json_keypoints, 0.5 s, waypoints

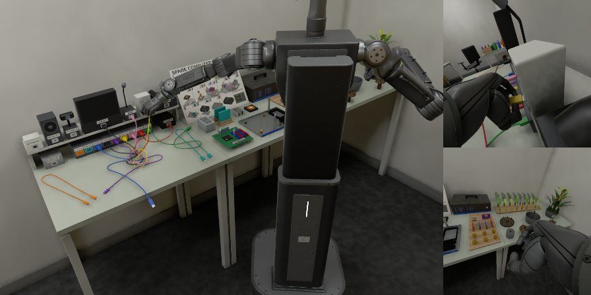R 422 -299 263, 4 50 -87, 100 -9 0, 8, tips 15 25 91, 15 55 92, 5 36 62, -8 34 56, -18 33 50. L 335 756 115, 20 38 -90, 70 -70 -14, 1, tips 9 -31 88, 15 -52 92, 5 -37 53, -9 -36 47, -18 -35 43. Base. Camera -1231 182 935, 83 11 -54, 10 -99 -5
{"right": {"points": [416.6, -358.9, 366.8, 407.9, -297.9, 262.8, 435.9, -300.5, 262.8], "thumb": [14.7, 24.6, 90.7], "index": [14.9, 54.5, 91.7], "middle": [5.0, 36.1, 62.4], "ring": [-8.4, 33.6, 55.8], "little": [-18.1, 33.0, 49.7]}, "left": {"points": [310.7, 710.3, 223.1, 342.4, 748.9, 113.5, 328.0, 763.4, 116.4], "thumb": [9.1, -31.5, 88.3], "index": [15.3, -52.0, 92.2], "middle": [5.2, -37.4, 53.1], "ring": [-8.9, -35.9, 47.2], "little": [-18.2, -34.7, 42.7]}, "base": [0.0, 0.0, 0.000]}

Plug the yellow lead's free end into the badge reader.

{"right": {"points": [417.4, -359.7, 366.1, 408.7, -298.6, 262.2, 436.7, -301.2, 262.2]}, "left": {"points": [319.5, 704.9, 224.4, 349.6, 747.0, 115.7, 334.5, 759.8, 118.3], "thumb": [18.0, -54.4, 71.3], "index": [21.2, -24.0, 69.1], "ring": [-9.1, -36.1, 47.1], "little": [-17.7, -33.9, 43.3]}}
